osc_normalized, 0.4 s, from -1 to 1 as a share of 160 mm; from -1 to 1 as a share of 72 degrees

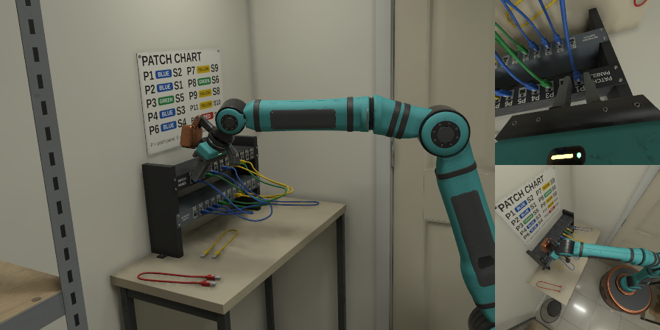R 837 329 235, 60 8 -80, -11 99 2, 23. Camera -175 1374 599, 60 -76 -23, -79 -61 -6

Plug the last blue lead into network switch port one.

[-0.116, -0.459, 0.162, -0.004, -0.021, 0.015, 0.58]
